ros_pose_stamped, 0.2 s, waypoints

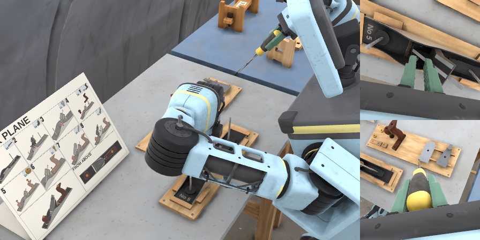R 417 -298 264, 53 37 -77, 57 -82 0, 29. L 416 118 97, 0 1 -100, 14 -99 -1, 15. Base. Camera -51 990 1025, 42 -65 -63, -84 -54 0
right_pose: {position: {x: 0.4169, y: -0.2979, z: 0.2645}, orientation: {x: -0.897, y: -0.280, z: -0.326, w: 0.102}}
right_gripper: {position: 0.0292}
left_pose: {position: {x: 0.4159, y: 0.1176, z: 0.0970}, orientation: {x: -0.997, y: -0.072, z: -0.001, w: 0.003}}
left_gripper: {position: 0.0151}
base: {forward: 0.0000, left: 0.0000, turn_left: 0.000}

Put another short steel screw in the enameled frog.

right_pose: {position: {x: 0.4178, y: -0.2983, z: 0.2644}, orientation: {x: -0.895, y: -0.284, z: -0.327, w: 0.103}}
right_gripper: {position: 0.0000}
left_pose: {position: {x: 0.4626, y: 0.0999, z: 0.0870}, orientation: {x: -0.979, y: -0.206, z: 0.000, w: 0.003}}
left_gripper: {position: 0.0201}
base: {forward: 0.0002, left: 0.0004, turn_left: 0.000}
